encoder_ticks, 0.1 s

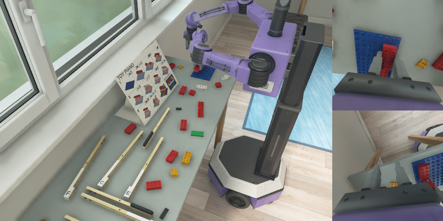R joints 100 50 67 84 -55 -90 -21, 568 -300 812, 0 0 -100, -99 17 0, 38. L joints 90 -10 76 67 -58 -92 14, 459 -140 782, 0 0 -100, 100 1 0, 30. Torso joints 658. Base. Camera 12 1337 1763, 31 -68 -66, -91 -41 -1
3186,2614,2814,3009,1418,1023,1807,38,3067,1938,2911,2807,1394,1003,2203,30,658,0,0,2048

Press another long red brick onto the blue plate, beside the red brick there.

3186,2614,2814,3009,1418,1023,1807,38,3063,1940,2905,2812,1388,1011,2208,0,658,0,0,2048
